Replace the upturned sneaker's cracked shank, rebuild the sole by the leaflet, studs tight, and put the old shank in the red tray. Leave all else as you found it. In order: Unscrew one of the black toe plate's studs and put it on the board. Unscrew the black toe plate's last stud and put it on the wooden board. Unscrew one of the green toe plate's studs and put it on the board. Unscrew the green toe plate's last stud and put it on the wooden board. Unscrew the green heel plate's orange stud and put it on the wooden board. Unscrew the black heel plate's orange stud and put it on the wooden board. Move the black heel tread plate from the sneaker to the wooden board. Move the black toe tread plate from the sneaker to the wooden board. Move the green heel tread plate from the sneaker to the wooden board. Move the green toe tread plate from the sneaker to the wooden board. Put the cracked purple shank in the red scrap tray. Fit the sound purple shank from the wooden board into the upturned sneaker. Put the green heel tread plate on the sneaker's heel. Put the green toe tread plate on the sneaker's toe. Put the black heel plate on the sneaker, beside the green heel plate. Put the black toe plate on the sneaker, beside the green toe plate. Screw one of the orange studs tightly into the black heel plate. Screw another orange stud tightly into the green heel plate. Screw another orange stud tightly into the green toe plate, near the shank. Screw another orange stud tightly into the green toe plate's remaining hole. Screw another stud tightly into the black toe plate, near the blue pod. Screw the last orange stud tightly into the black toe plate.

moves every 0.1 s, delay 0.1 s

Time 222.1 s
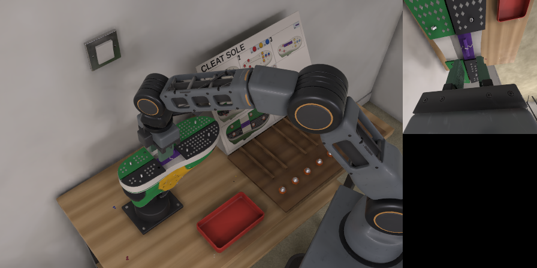C550 R471721413500600501563501423032e549646388

R482503482502500499521
R483503482501500500500
R487502485501500499500
R492501492
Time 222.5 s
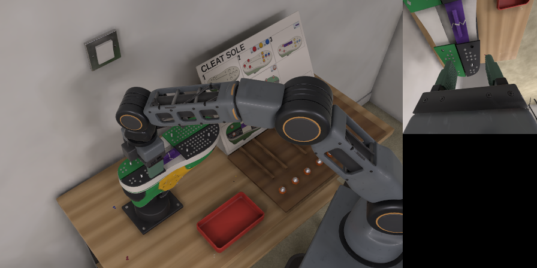C550 R464722406502600504563502423058e543651385

hold
R500500500
hold
R500502500
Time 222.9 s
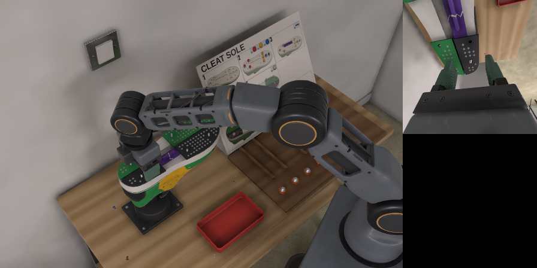C550 R462722404503600504563502423058e542653384

R500510500
R500518500
R500518500
R500513500
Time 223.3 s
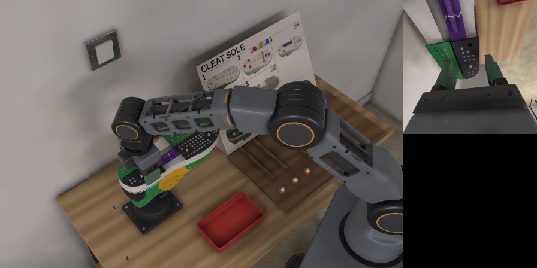C550 R462727404503600504563501423058e541654384

R500507500
hold
hold
R501501500500500500483
hold
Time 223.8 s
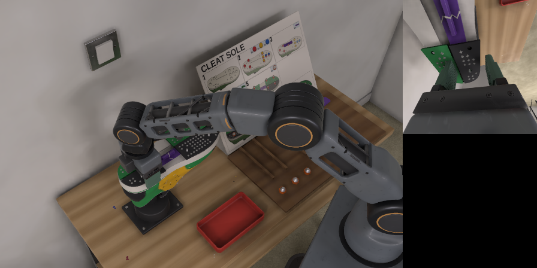C550 R462730404502600504563502423058e540654384

hold
R500501500
hold
hold
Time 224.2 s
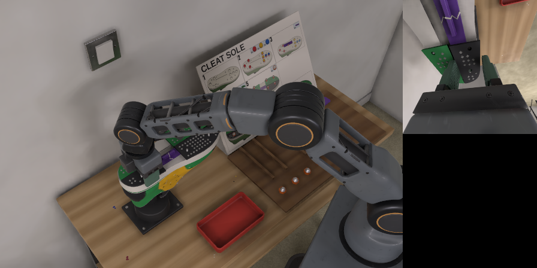C550 R462730404502600505563502422046e540654384

R500501500500500500492
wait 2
R500490500500500499504
R503478500
R516474500
R532478501
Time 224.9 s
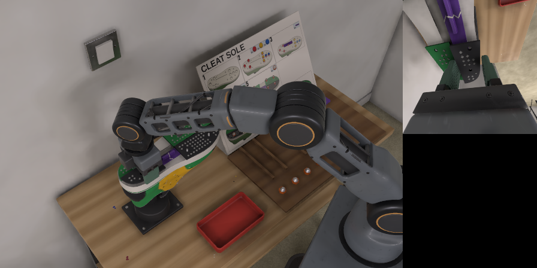C550 R463725404503600505563502422046e542653384

R548488502499500500500
R559496502
R563501503499500500500
R563504505
